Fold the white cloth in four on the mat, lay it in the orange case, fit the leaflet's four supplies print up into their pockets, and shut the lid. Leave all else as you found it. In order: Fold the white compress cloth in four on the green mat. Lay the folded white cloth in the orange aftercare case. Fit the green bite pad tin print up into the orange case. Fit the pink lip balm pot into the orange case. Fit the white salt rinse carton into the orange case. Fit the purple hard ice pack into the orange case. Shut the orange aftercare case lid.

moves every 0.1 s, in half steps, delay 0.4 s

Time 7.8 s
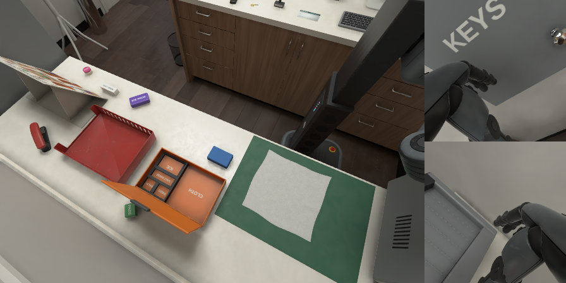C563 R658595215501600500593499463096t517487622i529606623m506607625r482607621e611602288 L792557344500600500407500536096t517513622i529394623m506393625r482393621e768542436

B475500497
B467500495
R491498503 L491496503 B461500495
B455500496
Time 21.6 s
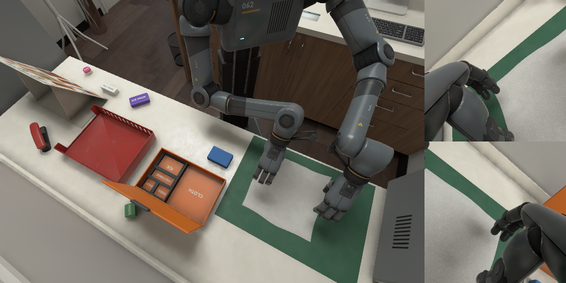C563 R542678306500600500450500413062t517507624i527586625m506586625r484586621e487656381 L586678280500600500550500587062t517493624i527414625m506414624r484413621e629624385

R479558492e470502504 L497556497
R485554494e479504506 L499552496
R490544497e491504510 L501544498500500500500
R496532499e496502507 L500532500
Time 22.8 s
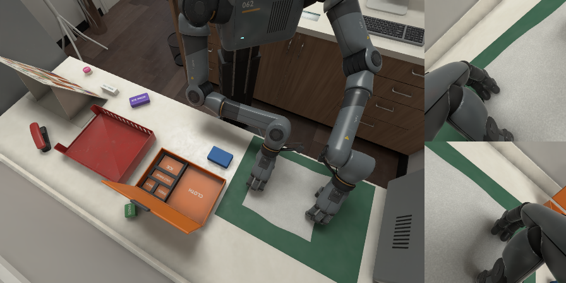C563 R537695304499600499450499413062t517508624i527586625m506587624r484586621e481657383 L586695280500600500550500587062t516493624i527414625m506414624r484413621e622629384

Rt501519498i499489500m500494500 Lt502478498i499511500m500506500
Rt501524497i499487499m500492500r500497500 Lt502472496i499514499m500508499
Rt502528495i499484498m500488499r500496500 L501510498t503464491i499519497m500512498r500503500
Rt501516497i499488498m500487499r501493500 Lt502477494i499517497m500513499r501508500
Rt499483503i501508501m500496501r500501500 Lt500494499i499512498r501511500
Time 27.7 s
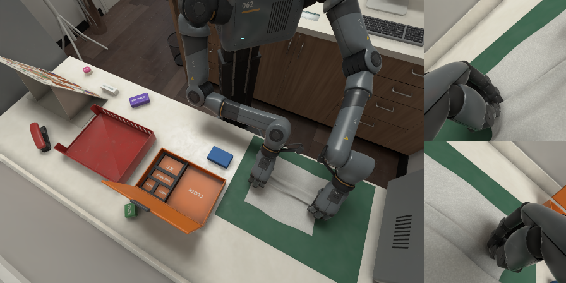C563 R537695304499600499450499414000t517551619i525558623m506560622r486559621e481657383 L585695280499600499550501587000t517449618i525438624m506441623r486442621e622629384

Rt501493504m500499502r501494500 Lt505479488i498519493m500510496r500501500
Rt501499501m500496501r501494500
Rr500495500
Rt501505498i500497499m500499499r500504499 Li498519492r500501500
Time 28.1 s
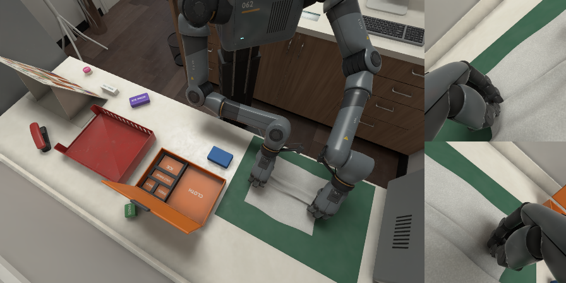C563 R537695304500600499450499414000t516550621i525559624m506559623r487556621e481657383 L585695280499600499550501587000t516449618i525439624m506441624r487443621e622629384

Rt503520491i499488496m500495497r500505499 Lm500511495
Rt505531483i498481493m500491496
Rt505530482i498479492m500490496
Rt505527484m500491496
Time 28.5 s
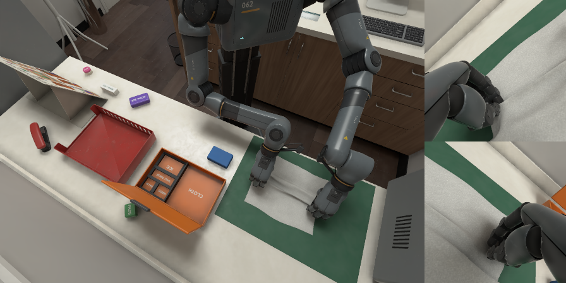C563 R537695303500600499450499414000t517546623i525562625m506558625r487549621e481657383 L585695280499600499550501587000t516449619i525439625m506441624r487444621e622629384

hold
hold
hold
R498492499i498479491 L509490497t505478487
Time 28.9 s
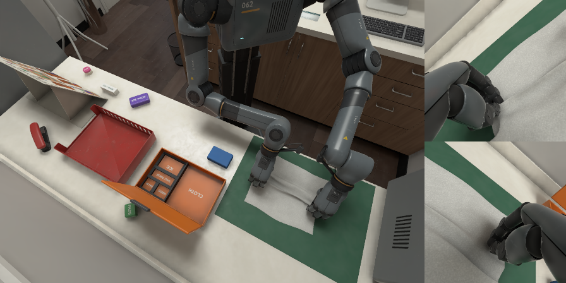C563 R537695303500600499450499414000t517555620i525561625m506557624r487554621e481657383 L585695280500600499550501587000t516449619i525439624m506441624r487445621e622629384

R496482499 L508480494
R499484498
R502506501 L499502502
hold
Rt505522485
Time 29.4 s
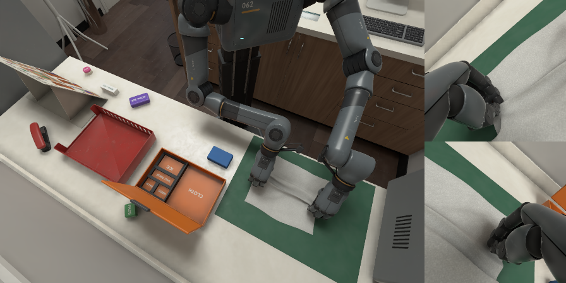C563 R537694303500600500450499414000t516555620i525560624m506557624r487554621e481657383 L586693279500600500550500587000t516448619i525438625m506441624r487445621e623629384

Rt505521484i498481492
Rm500492496
Rt503516488i499485494m500494498 L500500500
Rt502509493i499490497m500496499
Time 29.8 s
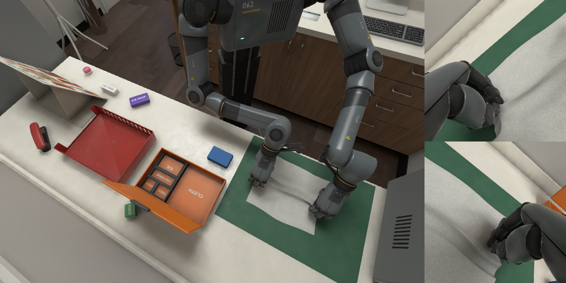C563 R537694303500600500450500414000t516555620i525560624m506557624r487554621e481657383 L586693279500600500550500587000t516448619i525439624m506441624r487445621e623629384

R500492500t501502497i500495499m500499500
R500484500t500497500i500499500m500501501
R501476502498500499500t499495500i500501500m500503501r500501500
R502474507t499490502i500501501m500503502r500502500
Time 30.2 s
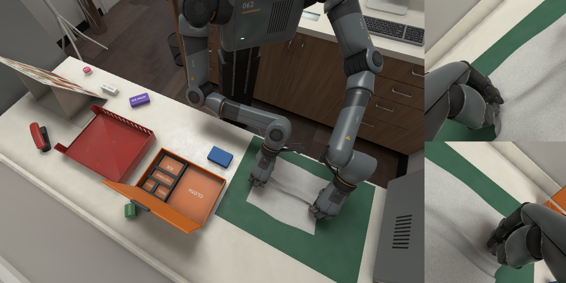C563 R537694303500600500450500414000t516553619i525559624m506557623r487554621e481657383 L586694279500600500550500587000t516448619i525440624m506441624r487445621e623629384

R505476512t499480503i501507502m500508502r499509500
R508482517t499481503m500506501r499507500
R511490518t500485502i501506500m500507500r499509500
R515494519t501487501i501508500m500509500r499510500
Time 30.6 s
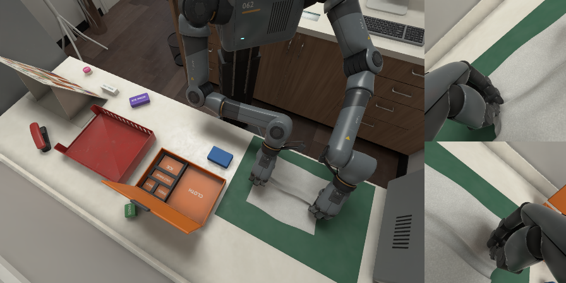C563 R537690304500600499450499414000t516548619i525559624m506558624r487555621e481657383 L586694279500600500550500587000t516448619i525440624m506441624r487445621e622629384

R513500514t501486500i501512499m500513499r499511500
R507504506t501486501i501514500m500514500r499512501
R502504501i501509499r499511500
R498502499m500505500
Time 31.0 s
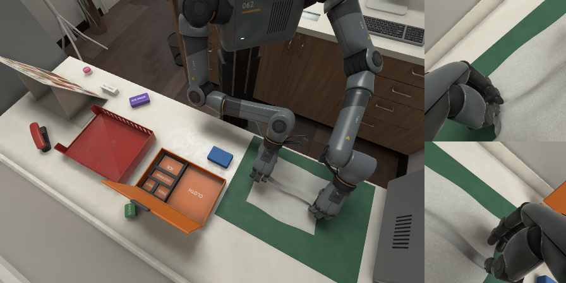C563 R539687307500600499450499414021t515528622i525566626m506565625r486564621e482657384 L586694279500600500550500587000t516448619i525440624m506441624r487445621e622629384

hold
Rt501500500m500500499r500501500
R500500500t500501500
R502510499t500501500
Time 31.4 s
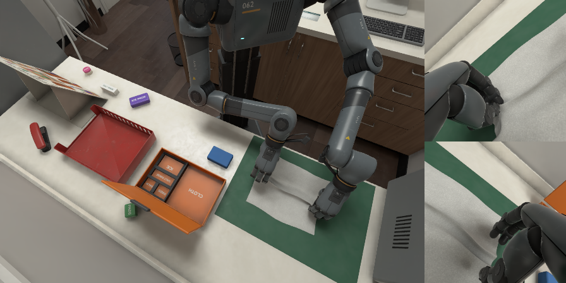C563 R541687308500600499450499414050t516514623i527580625m506580625r485578621e483658384 L586694279500600500550500587000t516448619i525440624m506441624r487445621e622629384

R505524497
R505530497
R503528497
R502524499
R500520500
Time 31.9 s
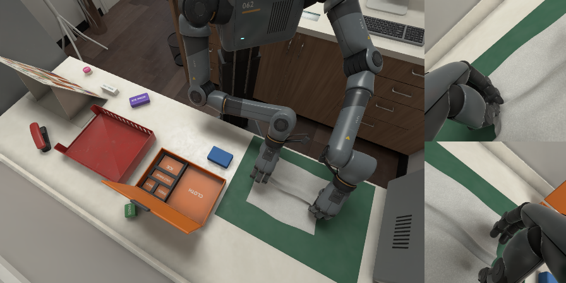C563 R541688308500600499450499414050t517513623i527580625m506580624r484580621e483658385 L586694279500600500550500587000t516448619i525440624m506441624r487445621e622629384

R499514502
hold
hold
Rm500500501
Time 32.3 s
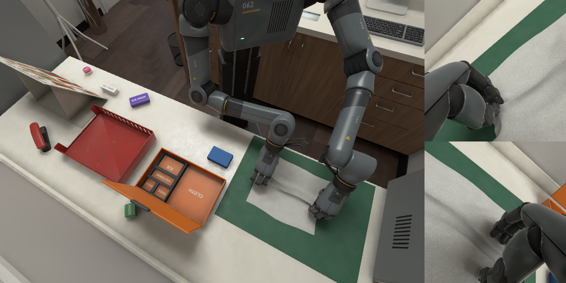C563 R541694307500600499450499414050t517514624i527580625m506580624r484580621e483658385 L586694279500600500550500587000t516448619i525440624m506441624r487445621e622629384

Rt500501500i500499500r500499500
Rt500502500r500495500
Rt501512499i500493499m500497500
Rt502521497i499489499m500495499
Rt502525495i499487498m500492499r500498500
Rt502527493i499486497m500489498r500496500
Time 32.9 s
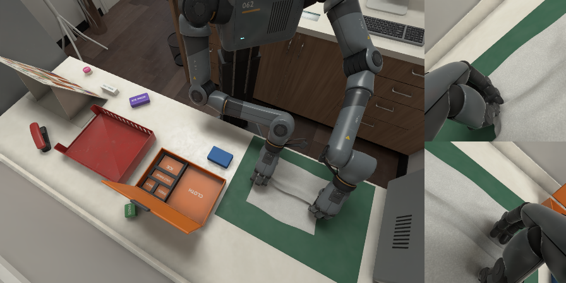C563 R541695308500600499450499414050t517514623i527580625m506580624r484580621e483658386 L586693279500600500550500587000t516448619i525440624m506441624r487445621e622629384

Rt501514496i499491498m500489499r501494500
Rt500501501i500497500m500491500r501493500
Rt499492504i500502502r501494500
Rt499491504m500495501r500495500
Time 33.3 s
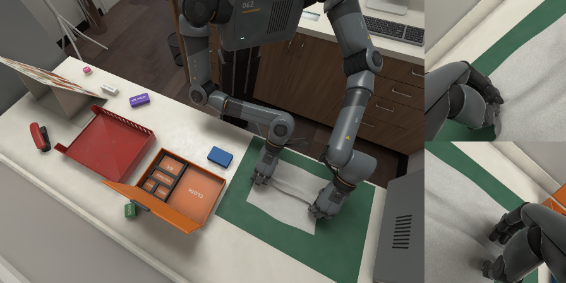C563 R541695307500600498450498414028t518530621i526570624m506579624r485575621e483658386 L586693279500600500550500587000t516448619i525440624m506441624r487445621e622629384

Rt499492502i500502501m500495500r500498500
Rt499489502i500503501m500501500r500501500
Rm500494500
Rt499496502i500501501m500499501r500499500
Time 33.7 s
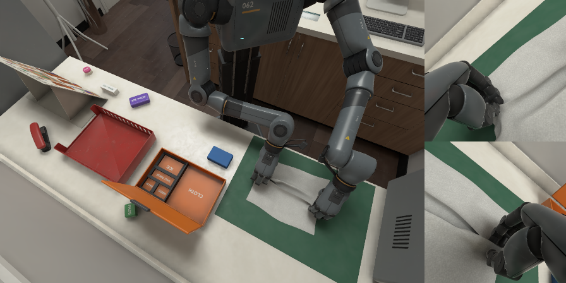C563 R541695307499600498450498414012t518540620i525563623m506573624r486568621e483658385 L586694279500600500550500587000t516448619i525440624m506441624r487445621e622629383

Rt500504500i500498500m500499500
Rt502519495i499490497m500495499
Rt503530488i499482494m500490497r500498500
hold
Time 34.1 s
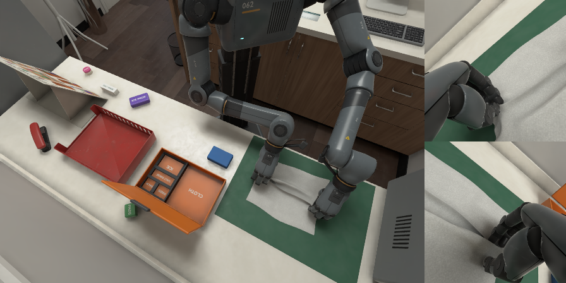C563 R541695307499600498450498414023t517530622i525566624m506574624r486567621e483658385 L586694279500600500550500587000t516448619i525440624m506441624r487445621e622629384

Rt502519491i499488496m500489498r500498500
Rt503518491i499486495r500498500
Rt503519490i499484494m500495499r500498500
Rt503520489i499483493m500494498r500497500
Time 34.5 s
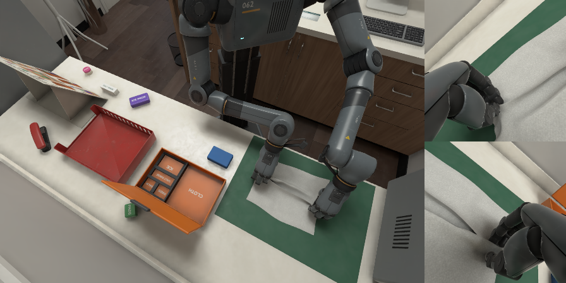C563 R541695307499600498450498414006t518543619i525559622m506572624r486565621e483658385 L586693279500600500550500587000t516448619i525440624m506441624r487445621e622629384

Ri499482493
Rt504520490m500494498r500498500
Rm500494498
Rt504521489i498481493m500493498r500499500
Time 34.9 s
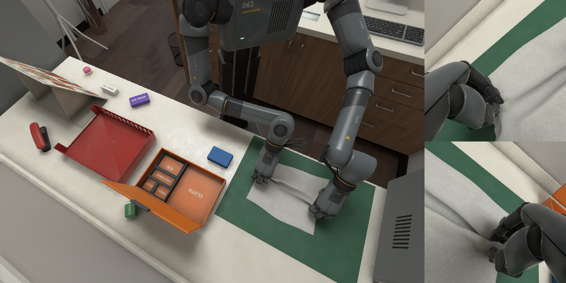C563 R541695308500600498450499414000t517546618i525560623m506565623r486562621e483658386 L586693279500600500550500587000t516448619i525440624m506441624r487445621e622629384

Rr500499500
Rt504521489r500498500
Rt504522489i498480492m500493498
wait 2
Rt504523488i498479492m500492497r500499500
hold
R495498496e494498492 L501494498
R490484491t504524487i498478491m500492497r500499500 L499482496
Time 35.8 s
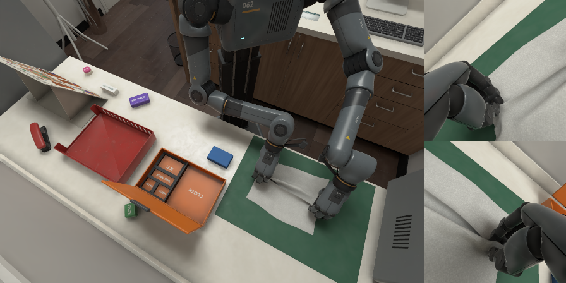C563 R541695308500600498450499414000t517546619i525560624m506563624r486558621e483658386 L586693279500600500550500587000t516448619i525440624m506441624r487445621e622629384

R486468485m500492497 L498472491
R484458483i498477490r500499500 L499468489
R481454478499500502500r500499500 L496462486498502501500
R479452473497500503500 L491458481495502503500
R477450466495500503500 L487452473493500502500
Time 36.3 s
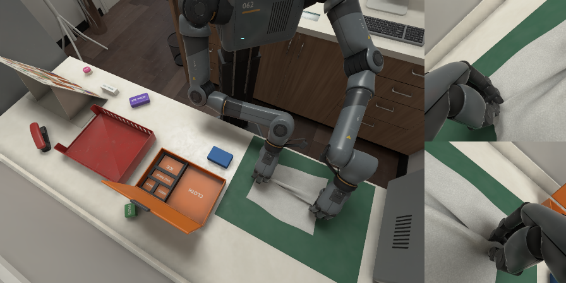C563 R540694307500600499450499414000t516547619i525560625m506563623r487557621e482658384 L586692279500600500550500587000t516448619i525440624m506441624r487445621e623629383

R476450462493500504500 L482450468493500504500
R474450461492500506500 L480450467493500504500
R474452459492500506500e488480469 L481452465493500504500
R474456459490500505500e486478471 L480456463490500505500
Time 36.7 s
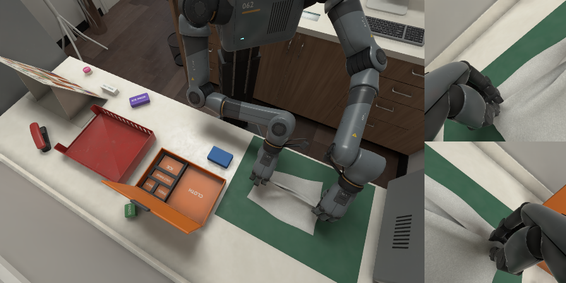C563 R536682301499600497450497414000t516547619i525560625m506563624r487556621e482655380 L584683275499600498550503586000t516448619i525440624m506441624r487445621e622625381

R474460459490500505500 L476458460490500507500
R476466462490500505500 L478464462490498505500
R479472467490500505500 L480472467491500503500r500501500
R486482477 L487482480493500504500
